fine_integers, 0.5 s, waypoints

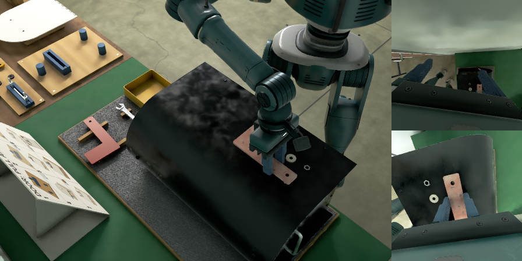R 542 -99 292, 8 13 -99, 85 -53 0, 32. L 559 162 599, 12 31 -94, 66 -74 -16, 110. Base. Camera 1154 -137 1106, -63 -15 -77, -23 97 0
54245,-9911,29243,-26825,-14782,-2026,3215,55937,16237,59942,-26933,-9920,-3314,11000,0,0,0

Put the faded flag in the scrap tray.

47044,-17720,31771,-26828,-14778,-1986,38,55911,16219,59958,-26933,-9921,-3320,11000,1,0,-1
